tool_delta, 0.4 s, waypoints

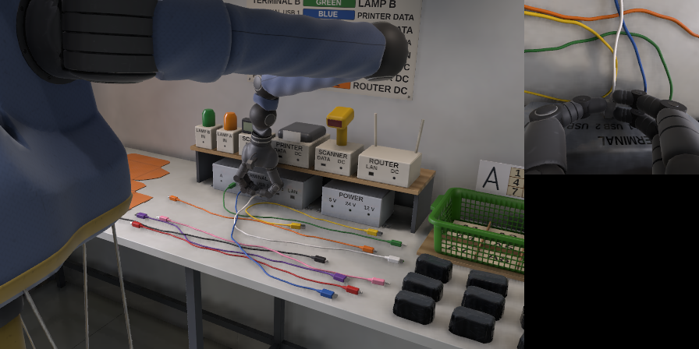R -13 628 1512, -6 98 17, -90 -13 42, 8, tips 0 -18 159, 15 10 160, -15 14 161. Base. Camera 662, 0 35 94, 100 0 0

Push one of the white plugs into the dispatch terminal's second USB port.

R496500501512501498492t500514492i500490494m500486493 B500500501
